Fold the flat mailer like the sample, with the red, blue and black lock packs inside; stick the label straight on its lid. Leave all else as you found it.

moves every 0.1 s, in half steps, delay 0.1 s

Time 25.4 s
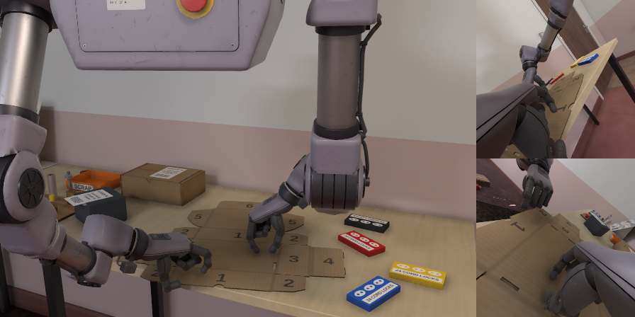C516 R515630509500600500401500516011t516529622i522565624m505544569r489540561l473538556e539562433 L474631474536591518418541459029t515484608i524423611m505456574r489460566l473463559e421551396

R502522495t498481502i502518502m500500497l500501498
R503524494t498480502i502518502r500501499
Ri502517502m500500501r500500501l500501500
Rt498481502i502517502m500500503r500500502l500500502
Rm500500503r500500503
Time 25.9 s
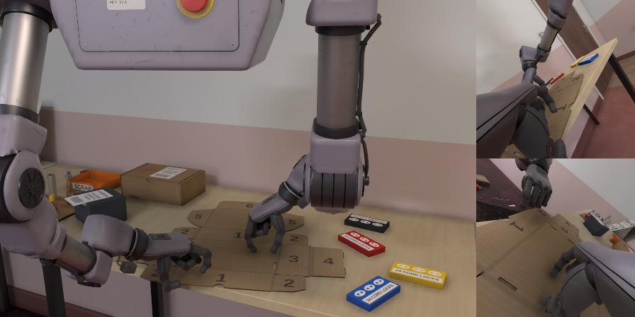C516 R514630510499600500401499516020t518522623i523571625m505544566r488541559l473538553e539562434 L474631474536591518418541459029t515484608i524423610m505456574r489460566l473463559e421551397

Rt497483501i501516501m500500503r500500503l500500502
Rm500500503l500500502
Ri501516501r500499502l500500502
Rm500500502
Rt497483501r500499502l500500501 L499506498
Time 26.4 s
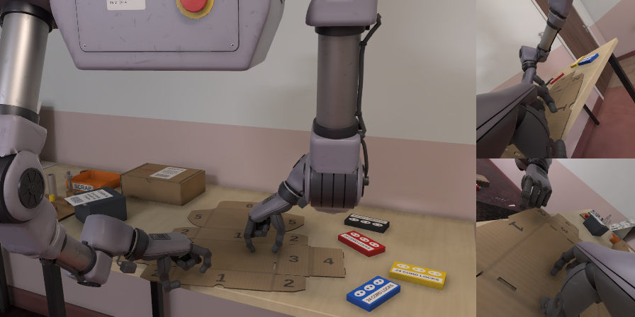C516 R514630510499600500401499516023t518521623i523574625m505544571r489540563l473538557e539562434 L474631474536591518418541459029t515484608i524423610m505456574r489460566l473463559e421551396

Rr500500501 L500520500
Rm500500501 L503526505
R503526489l500499501 L505516520500502500500
Rr500500501 L504502528
L502488520
